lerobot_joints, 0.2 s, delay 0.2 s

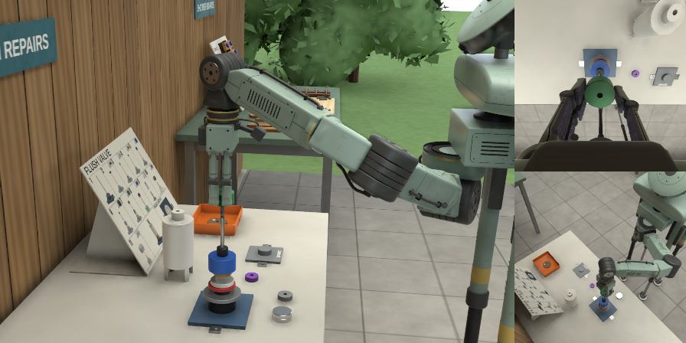R joints -64 110 69 88 -111 -110 -31, 702 143 270, 0 0 -100, 0 -100 0, 46. Torso joints 604. Base. Camera 496 1372 691, 11 -95 -29, -99 -12 2
{"j1.pos": -64.3, "j2.pos": 110.4, "j3.pos": 69.3, "j4.pos": 87.6, "j5.pos": -111.0, "j6.pos": -110.4, "j7.pos": -30.7, "grip.pos": 38, "t1.pos": 603.8, "forward.pos": 0.0, "left.pos": 0.0, "turn_left.pos": 0.0}

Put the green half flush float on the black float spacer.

{"j1.pos": -64.6, "j2.pos": 109.6, "j3.pos": 69.6, "j4.pos": 88.6, "j5.pos": -110.5, "j6.pos": -109.9, "j7.pos": -31.0, "grip.pos": 30, "t1.pos": 603.8, "forward.pos": -0.1, "left.pos": -0.2, "turn_left.pos": 0.0}
